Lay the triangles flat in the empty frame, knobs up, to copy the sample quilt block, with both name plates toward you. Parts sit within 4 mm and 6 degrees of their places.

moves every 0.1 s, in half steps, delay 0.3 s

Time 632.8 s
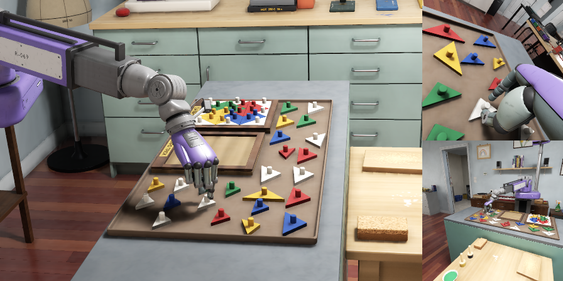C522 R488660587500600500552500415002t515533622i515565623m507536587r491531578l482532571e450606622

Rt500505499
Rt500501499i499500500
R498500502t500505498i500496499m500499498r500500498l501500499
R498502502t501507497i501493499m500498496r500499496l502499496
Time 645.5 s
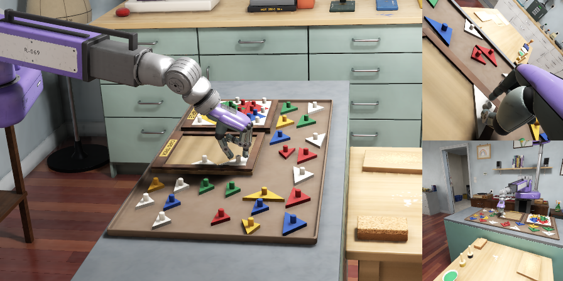C522 R506655631500600500600500498006t515530622i515567623m507534578r492529571l483530562e456601638

R580494462500506500500m500501503l500501502
R593498455500508498500m500501503r500500502l500501502
R597500453500510498500m500502505r500500501l500501502
R588508458500508498500
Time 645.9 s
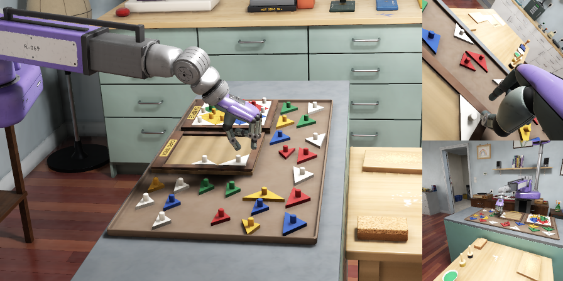C522 R516651626500600500600500495007t515529622i515566623m507535582r492531577l482532569e468599633

R576516465498506500500
R553522475498506500500
R532524485
R515516493
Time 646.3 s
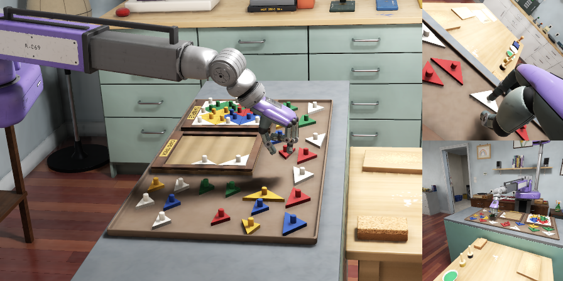C522 R536652617500600501599500489008t515529622i515566623m507536587r492531578l481533570e487600626

hold
hold
hold
R496512500t500501500i500498500
